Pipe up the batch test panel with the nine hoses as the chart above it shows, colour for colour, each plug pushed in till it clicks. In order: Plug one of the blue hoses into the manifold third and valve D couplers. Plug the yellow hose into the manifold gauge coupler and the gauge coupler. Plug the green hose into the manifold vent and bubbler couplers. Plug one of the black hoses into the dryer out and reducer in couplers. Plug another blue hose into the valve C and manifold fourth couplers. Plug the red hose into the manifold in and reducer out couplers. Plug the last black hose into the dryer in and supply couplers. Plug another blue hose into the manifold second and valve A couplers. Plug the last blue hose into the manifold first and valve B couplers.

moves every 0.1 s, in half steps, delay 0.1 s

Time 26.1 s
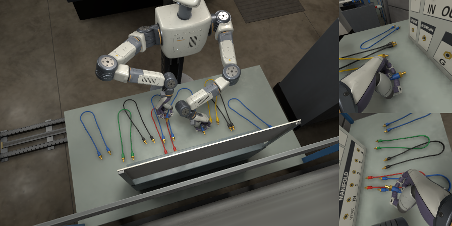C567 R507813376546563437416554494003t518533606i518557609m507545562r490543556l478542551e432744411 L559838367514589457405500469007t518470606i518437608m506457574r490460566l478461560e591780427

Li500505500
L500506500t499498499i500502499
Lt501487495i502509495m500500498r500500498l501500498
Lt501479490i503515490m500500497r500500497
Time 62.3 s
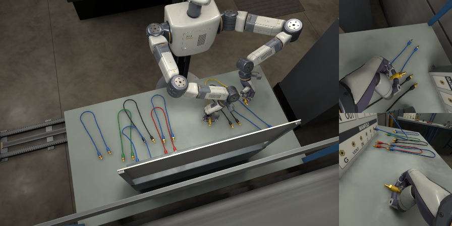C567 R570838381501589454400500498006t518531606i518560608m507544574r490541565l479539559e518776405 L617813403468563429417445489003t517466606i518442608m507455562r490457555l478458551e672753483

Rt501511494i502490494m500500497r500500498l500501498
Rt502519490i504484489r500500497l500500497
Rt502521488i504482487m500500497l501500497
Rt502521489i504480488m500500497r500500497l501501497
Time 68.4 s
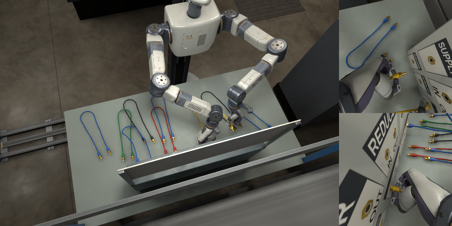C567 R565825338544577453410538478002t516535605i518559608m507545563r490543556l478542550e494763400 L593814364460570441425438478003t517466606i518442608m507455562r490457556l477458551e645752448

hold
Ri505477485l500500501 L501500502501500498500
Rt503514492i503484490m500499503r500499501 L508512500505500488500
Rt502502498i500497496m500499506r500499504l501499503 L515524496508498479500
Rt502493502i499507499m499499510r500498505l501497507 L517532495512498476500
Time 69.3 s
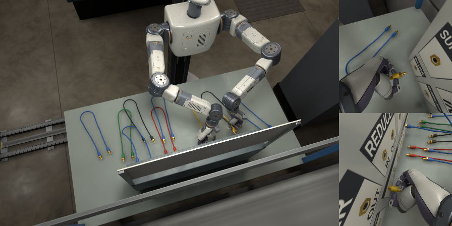C567 R563823341543577453410538479013t517527606i517568608m506544573r490540565l479540557e492761400 L598822362477582448414458472003t517466606i518442608m507455562r490457556l477458551e636753442

R498472542513492482500i500499500l500500502 L511512472
R508478535519490478500t500501500i500499500 L507506481
R512482534519488478500r500500499
R511484532515488479500l501500501
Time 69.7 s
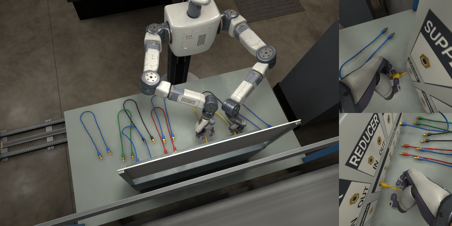C567 R562816351553575461416549478015t517526607i517568607m506544574r490540567l478540559e482758400 L601826357481585450412463471003t518466606i518442608m507455562r490457556l478458551e632756439

R508486529513492482500
R505490517509494487500
hold
hold
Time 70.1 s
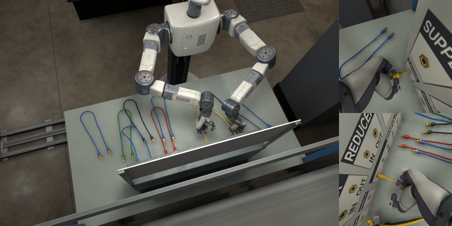C567 R565813357565570472424561478014t517526606i517568608m506544574r490540566l479539559e476759400 L601826357481584450412463471003t518466606i518442608m507455562r490457556l478458551e632756439

hold
hold
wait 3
R500502500
hold
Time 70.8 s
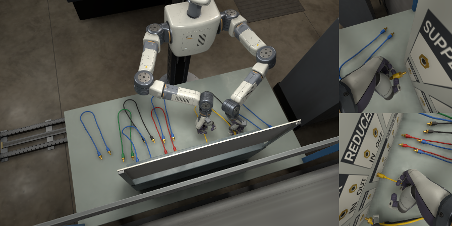C567 R565813357566570472425562478014t517526606i517568608m506544574r490540566l479539559e475759401 L601826357481584450412462471003t518466606i518442608m507455562r490457556l478458551e632756439

hold
hold
L501500498
L502498493500504500500
L504496491498506499500
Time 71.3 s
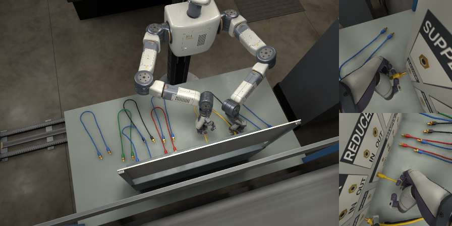C567 R565814357566570472425562478014t517526606i517568608m506544574r490540566l479539559e475759400 L601826357481584450412462471003t518466606i518442608m507455562r490457556l478458551e632756439

L505496490
L504498491
L503500489
L503500489
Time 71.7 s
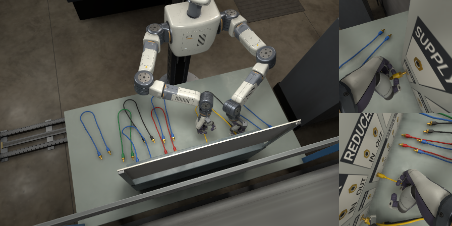C567 R565814357566570472424562478014t517526606i517568608m506544574r490540566l479539559e475759400 L602825355480584450411463473003t518466606i518442608m507455562r490457556l478458551e632756439

L503498489
L502498491
Lt501488494i503513492
L503500495t501485493i503515491
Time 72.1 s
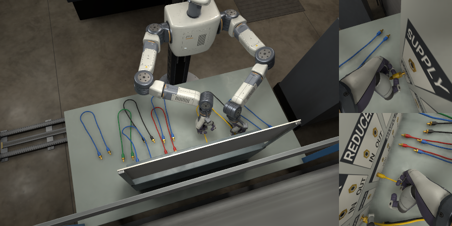C567 R565813357566570472425562478014t517526606i517568608m506544574r490540566l479539559e475759400 L602825353480584450411463473003t517466606i518442608m507455562r490457556l478458551e631757438

Lt502483491i504517489
Lt503481489i504519487
Lt504479488i505521486
L500500492496498499500t504479487i505522485
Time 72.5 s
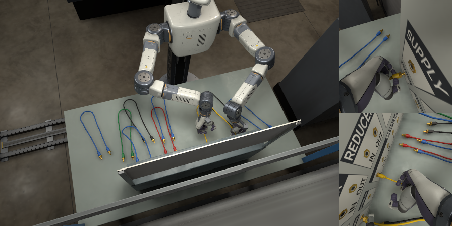C567 R565813357566570472425562478014t517526606i517568608m506544574r490540566l479539559e475759400 L602825353480584450411463473002t516466606i518442608m507455562r490457556l478458551e631757438

L501500487486496496500
L503498482479494493500
L504498478479492493500
L505494474484494496500
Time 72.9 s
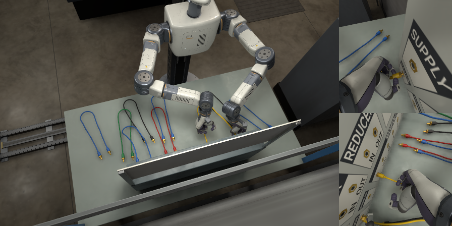C567 R565813357566570472425562478014t517526606i517568608m506544574r490540566l479539559e475759400 L603825351483580443411463474002t516465605i518442608m507455562r490457556l478458551e631757438

R499502496 L507494467491496498500
L507494467
L505492476
L505494482
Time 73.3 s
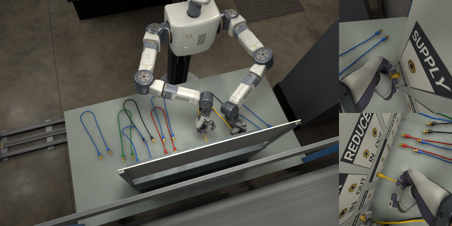C567 R565813357566570472425562477014t517526606i517568608m506544574r490540566l479539559e475759400 L603825349487577437411463472001t514465604i518441609m507455562r490457556l478458551e629758437

L504496491
L499498498
L499500504
L498500507
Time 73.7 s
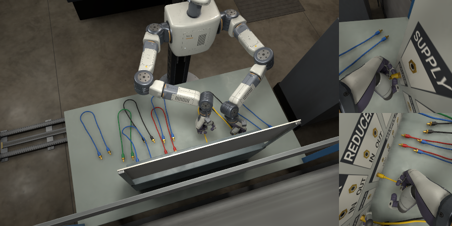C567 R565813357566570472425562478014t517526606i517568608m506544574r490540566l479539559e475759400 L603825349487576437411463473002t515465605i518441609m507455562r490457556l478458551e630757438

hold
Lt505481489i505521486
Lt504479487i505523484
Lt504480488i505522485
R478488502499502502500 Lt502490495i502512494
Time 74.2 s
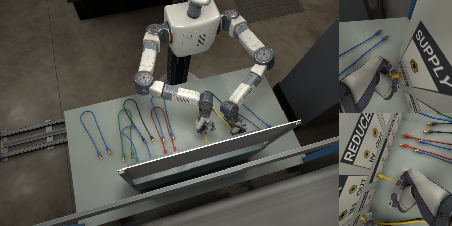C567 R565814357566570472424562478014t517526606i517568608m506544574r490540566l479539559e475760400 L603825350487576437411463473002t516465605i518441609m507455562r490457556l478458551e630757438

R440472503498502507500 Lt500501500i500501500
R415460502498502509500 Lt500503501i500498500
R409458501498502509500 Lt500504500i500496499
R411458501498502509500 L495486520t500509501i499491498m500501503r500501502l500501502
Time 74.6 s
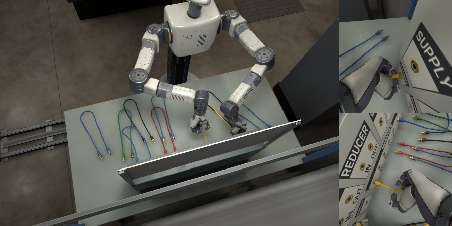C567 R556810357563572471422559478014t517526606i517568608m506544574r490540566l479539559e467757402 L603825350487576437411463473004t515466606i518440610m507455562r490457556l478458551e630757438

R413460500499502511500e437474527 L491462548t501508501i499491498m500501506r500501504l500501503
R413458502497504511500 L473446558501502498500t501504500i499495499r500503505l501502506
R412458505496504509500 L449442548507504494500m500500506r500502506
R411460501498502509500 L430444531508506493500i500502500m500500506r500500504l500500503
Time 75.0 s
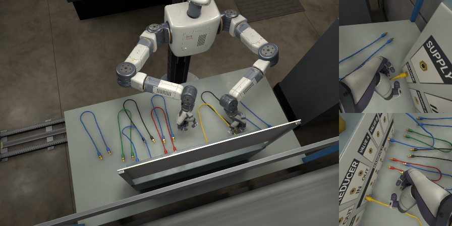C567 R535800357556576468417552479014t517526606i517568608m506544574r490540566l479539559e453752408 L600818358487576437411463474017t516475607i517431608m507456568r490459559l478460554e634751441

R408462497498502509500 L421446523510506493500t501499500r500499504l500500502
R412460498498502509500 L423448520510504491500m500500503r500500502l500500502
R413458500498504509500 L423444522508504491500r500500502e438464489
R415460502499504511500 L424444524508504493500e438464493
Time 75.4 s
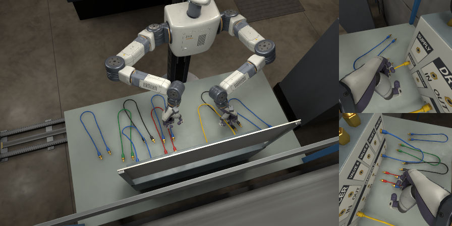C567 R515791357551579466414547479014t517526606i517568608m506544574r490540566l479539559e440750416 L585806364489581442408470475015t517474606i517432608m507456573r490459565l478460558e625744439

R415462502497502511500 L424444524508504493500r500500501l501500501
R438472501498502507500 L423446522508506491500
R473488500 L423448522508506491500e440486492
L425448522508504493500e446512484
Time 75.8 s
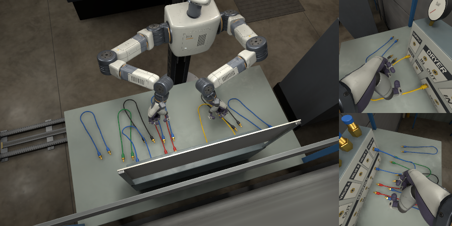C567 R498784358545581464411541480014t517526606i517568608m506544574r490540566l479539559e431750423 L568794370492585447406477477014t517474606i517432608m507456574r490459566l479461559e611736438

L431450520508504493500e444514487
L450466514e455502494
L475484507501502498500e479498500
hold
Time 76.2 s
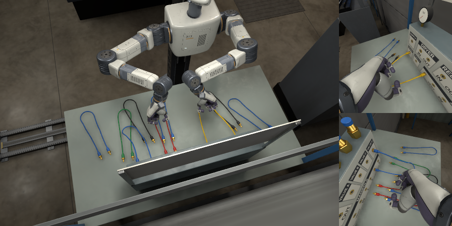C567 R498784357545582464411541480014t517526606i517568608m506544574r490540566l479539559e431750423 L554785374495588452404482478014t517474606i517432608m507456574r490459566l479461560e600737436

hold
hold
hold
R498500501
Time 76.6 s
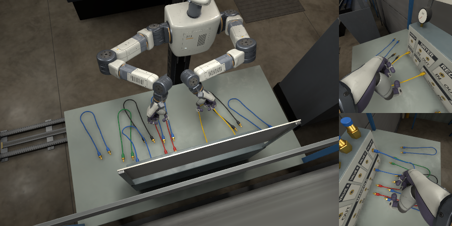C567 R498784357545581464411541480014t517526606i517568608m506544574r490540566l479539559e431750423 L554784374495588452404483479014t517474606i517432608m507456574r490459566l479461560e599737436

B500495500
B500487500
B500478500
B500469500
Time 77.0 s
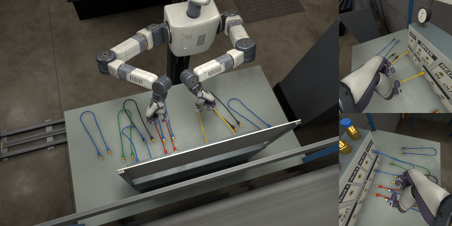C567 R496783357545582463411540480014t517526606i517568608m506544574r490540566l479539559e428750422 L552784374494588452404482479014t517474606i517432608m507456574r490459566l479461560e597737435

B501461500
B501455501
B500449501
B501444501
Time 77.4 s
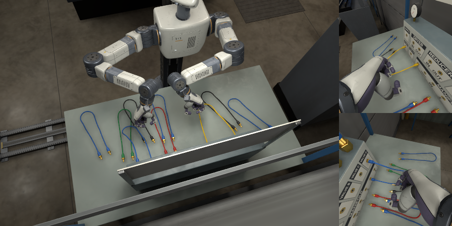C567 R480784352545582464411541480014t517526606i517568608m506544574r490540566l479539559e413750418 L536784369495588452404483479014t517474606i517432608m507456574r490459566l479461560e581737430

B501438501
B501434500
B501432500
B500431501
